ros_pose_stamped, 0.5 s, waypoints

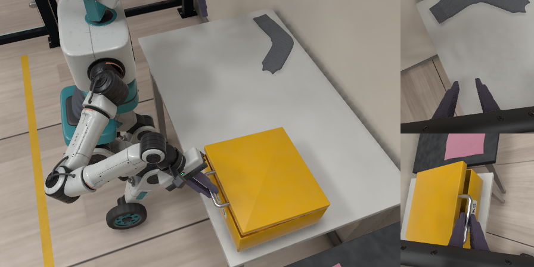R 271 -586 151, 53 -17 -83, -84 -7 -53, 12. L 498 280 124, 20 -4 -98, -21 -98 0, 42. Base. Camera 110 -1053 1107, 16 57 -81, 96 -27 0
right_pose: {position: {x: 0.2710, y: -0.5857, z: 0.1510}, orientation: {x: -0.683, y: 0.668, z: -0.264, w: 0.131}}
right_gripper: {position: 0.0120}
left_pose: {position: {x: 0.4981, y: 0.2805, z: 0.1239}, orientation: {x: 0.989, y: -0.104, z: 0.104, w: 0.011}}
left_gripper: {position: 0.0421}
base: {forward: 0.0000, left: 0.0000, turn_left: 0.000}

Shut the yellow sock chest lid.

right_pose: {position: {x: 0.2682, y: -0.5866, z: 0.1315}, orientation: {x: -0.684, y: 0.673, z: -0.252, w: 0.125}}
right_gripper: {position: 0.0092}
left_pose: {position: {x: 0.4982, y: 0.2803, z: 0.1236}, orientation: {x: 0.989, y: -0.104, z: 0.104, w: 0.011}}
